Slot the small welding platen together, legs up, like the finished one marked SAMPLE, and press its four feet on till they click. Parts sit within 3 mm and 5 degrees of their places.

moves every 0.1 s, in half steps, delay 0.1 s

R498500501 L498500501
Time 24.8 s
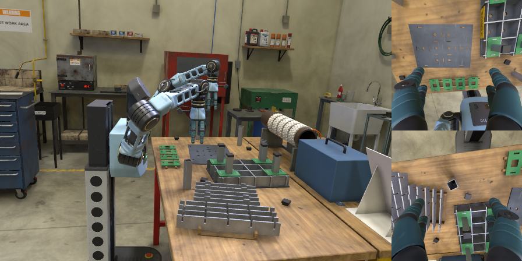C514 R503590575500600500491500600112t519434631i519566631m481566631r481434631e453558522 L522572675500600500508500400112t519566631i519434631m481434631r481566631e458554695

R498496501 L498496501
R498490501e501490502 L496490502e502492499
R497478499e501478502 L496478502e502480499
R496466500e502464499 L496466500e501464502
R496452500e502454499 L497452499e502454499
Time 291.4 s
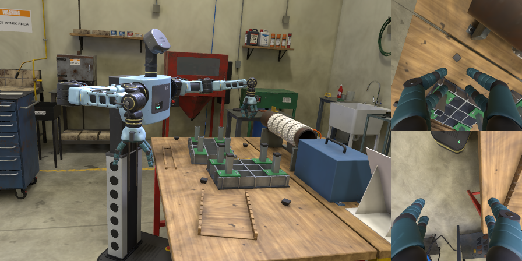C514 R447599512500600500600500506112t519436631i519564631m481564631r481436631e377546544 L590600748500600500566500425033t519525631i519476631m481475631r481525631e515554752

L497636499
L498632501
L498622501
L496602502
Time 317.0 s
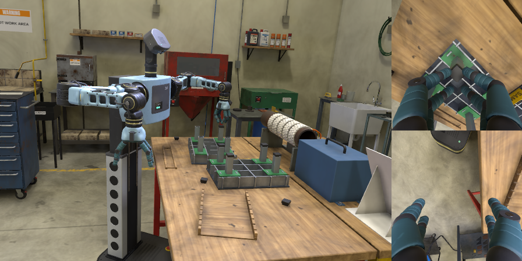C514 R447599512500600500600500506112t519436631i519564631m481564631r481436631e377546544 L545604729498600501576502435018t520517629i519483630m481487629r481516630e482547771

Lt499503502i500497501m500495501r500503501
Lt499502501m500497501
Lr500502500
Lt500501500
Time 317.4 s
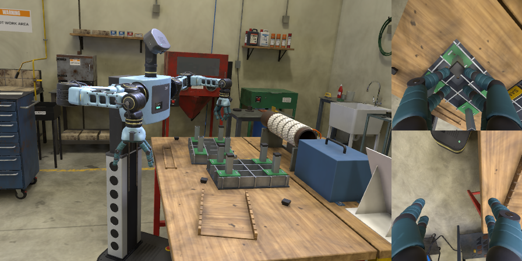C514 R447599512500600500600500506112t519436631i519564631m481564631r481436631e377546544 L545600729498600501576502435024t519520631i519480631m481480631r481520631e482547771

Li500499500
B500497500
B499489500
B499477499
B498465499
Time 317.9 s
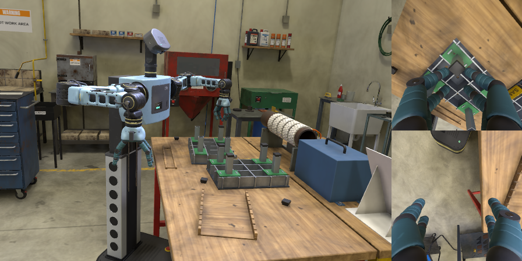C514 R446599511499600500600501506112t519436631i519564631m481564631r481436631e376546542 L544601728498600500576502435026t519521631i519479631m481480631r481521631e481547769

B497454498
L496494491 B496445498
B497440498
B497437499
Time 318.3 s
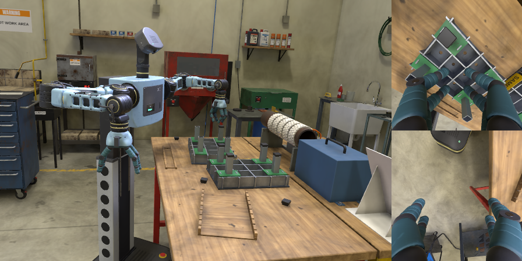C514 R436599492500600500600500505112t519436631i519564631m481564631r481436631e368546526 L536600708498600501576502435026t519521631i519479631m481480631r481521631e474547753

B496437498
B496440498
B497445498
B497453499
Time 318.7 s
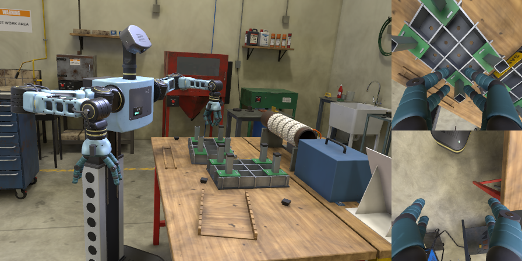C514 R424599466500600501600500504112t519436631i519564631m481564631r481436631e355546499 L524600682498600501575502434026t519521631i519479631m481480631r481521631e462547724

B498463499
B498474499
B499487500
hold
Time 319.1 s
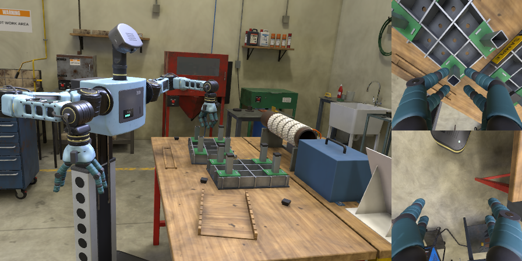C514 R418600455500600501600500504112t519436631i519564631m481564631r481436631e350546489 L520600671498600501575502434026t519521631i519479631m481480631r481521631e458547715

hold
hold
hold
hold
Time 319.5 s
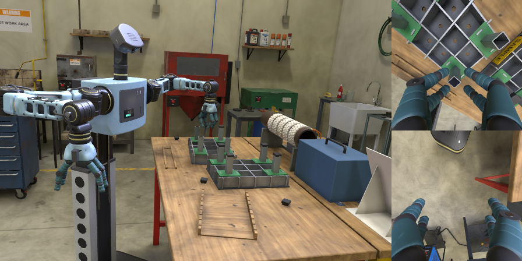C514 R419599457500600500600500504112t519436631i519564631m481564631r481436631e350546488 L520601673498600500575502434026t519521631i519479631m481480631r481521631e457547714

L496492482
L496490469500504500500t500501500i500499500m500499500r500501500
L496494442500506500500
L496502418499508498500
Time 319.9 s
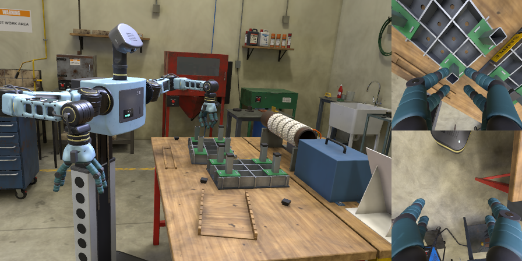C514 R419599456500600500600500504112t519436631i519564631m481564631r481436631e350546488 L520599669498600501575502434027t519521631i519479631m481479631r481521631e458547714

L496510393499510498500m500499500
L494516376499512498500t500501500i500499500m500499500r500501500
L492520368499514498500
L492524364499514498500i500499500m500499500
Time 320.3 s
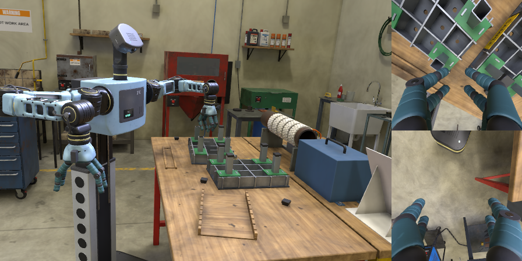C514 R419599456500600500600500504112t519436631i519564631m481564631r481436631e350546488 L519601652499600501571502429028t519522631i519478631m481478631r481522631e468550710

L493530366499514498500
L492536368497512499500t500501500i500499500m500499500r500501500
L492546373497512499500m500499500e586538421
L491556376497512499500i500499500m500499500r500501500
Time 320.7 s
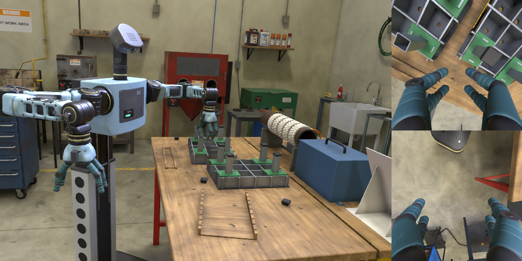C514 R419599456500600500600500504112t519436631i519564631m481564631r481436631e350546488 L518606631499600501565502424030t519523631i519477631m481477631r481523631e484557700

L493562379499512498500m500499500
L494566381498512496500t500501500i500499500m500499500r500501500
L494568381498512496500
L493570384496512497500i500499500m500499500r500501500
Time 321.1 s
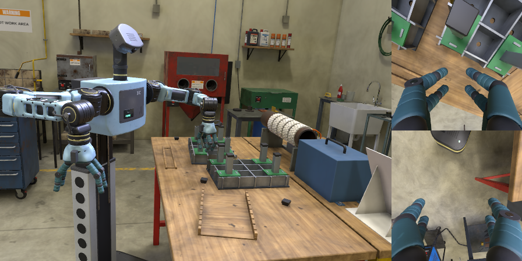C514 R419599456500600500600500504112t519436631i519564631m481564631r481436631e350546488 L517616611500600501560501420032t519524631i519476631m481476631r481524631e497563686

L495574396496510497500
L495576416496508497500
L497576444
L498568472499504498500m500499500
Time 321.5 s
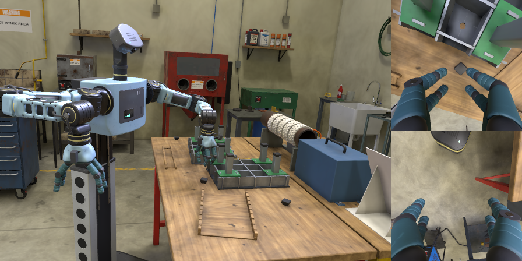C514 R419599456500600500600500504112t519436631i519564631m481564631r481436631e350546488 L516629593500600501556501417033t519525631i519476631m481476631r481525631e503572668

L500556491
L500544500
hold
L499514503
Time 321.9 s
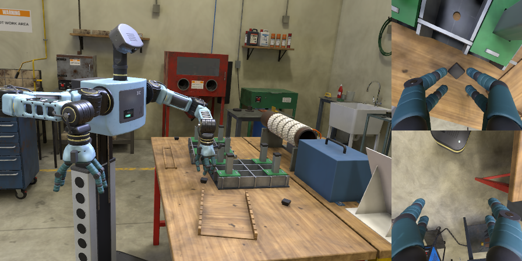C514 R419599456500600500600500504112t519436631i519564631m481564631r481436631e350546488 L517637591500600501555501416033t519525631i519475631m481475631r481525631e503575666

hold
hold
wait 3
L500498504
hold
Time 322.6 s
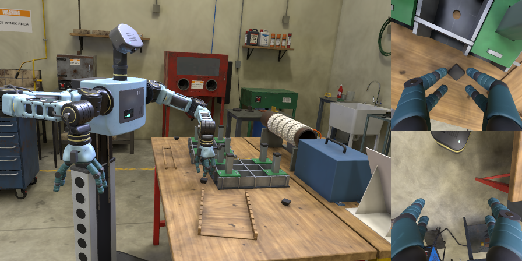C514 R419599456500600500600500504112t519436631i519564631m481564631r481436631e350546488 L517638591501600501555500416033t519525631i519475631m481475631r481525631e503575666

hold
L500500504
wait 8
L498514501498500501500
L496528502
L496540502
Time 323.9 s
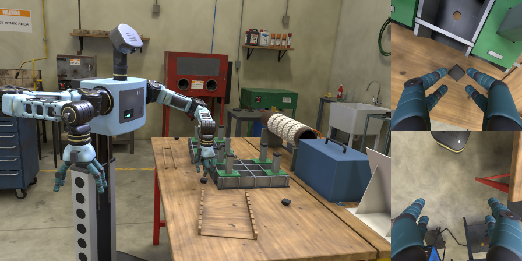C514 R419599456500600500600500504112t519436631i519564631m481564631r481436631e350546488 L517638591501600500555500416033t519525631i519475631m481475631r481525631e503575666

L496542502t500495500i500505500m500505500r500495500
L497540504
L499536503t500495500i500505500m500505500r500495500
L499524503t500495500i500505500m500505500r500495500
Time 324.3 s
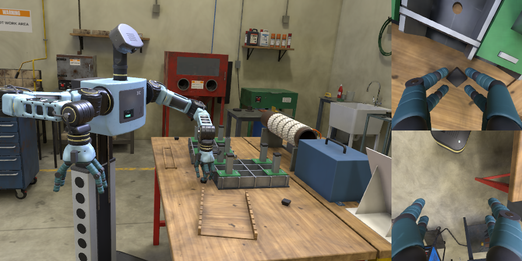C514 R419599456500600500600500504112t519436631i519564631m481564631r481436631e350546488 L516645591500600500555500416027t519521631i519478631m481478631r481522631e502578666

Lt500495500i500505500m500505500r500495500
Lt500495500i500505500m500505500r500495500
Lt500495500i500505500m500505500r500495500
Lt500495500i500505500m500505500r500495500
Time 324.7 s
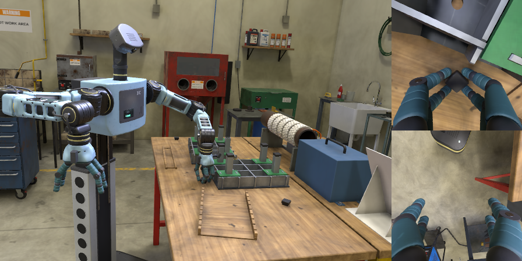C514 R419599456500600500600500504112t519436631i519564631m481564631r481436631e350546488 L516648591500600500555500416015t519515631i519484631m481483631r481516631e502579665

Lt500495500i500505500m500505500r500495500
Lt500495498i500508497m500508497r500492497
Lt500485492i500524488m500524488r500477488
Lt500476485i500536475m500536475r500464475
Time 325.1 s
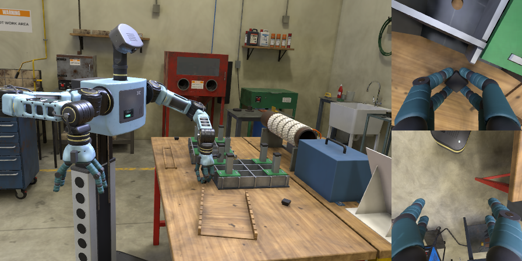C514 R419599456500600500600500504112t519436631i519564631m481564631r481436631e350546488 L516648591500600500555500416008t519511631i519487631m481487631r481513631e502579665

L499496503t499475484i500538472m500538472r500462472
L499482503t499478486m500535474r500464473
L499460503t498480488i500534475m500532477r500466475
L499430503
